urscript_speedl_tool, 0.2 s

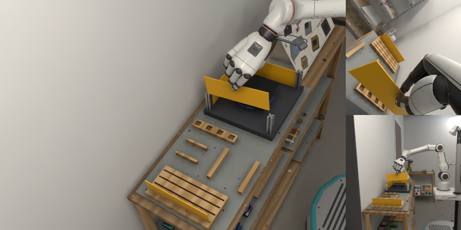R 85 917 934, -40 90 15, -58 -12 -80, 0, tips 22 56 176, 24 75 178, 9 64 89, -14 61 80, -31 59 72. Base. Camera 1159, -11 74 67, 99 15 0

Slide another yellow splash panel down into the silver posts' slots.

speedl(in_tool([0.008, -0.081, 0.020, 0.00, 0.00, 0.00]), a=5)
rq_move(255)
set_thumb([0.000, 0.000, 0.000])
set_index([0.000, 0.000, 0.000])
set_middle([0.000, 0.000, 0.000])
set_ring([0.000, 0.000, 0.000])
set_little([0.000, 0.000, 0.000])
set_base([0.000, 0.000, 0.00])
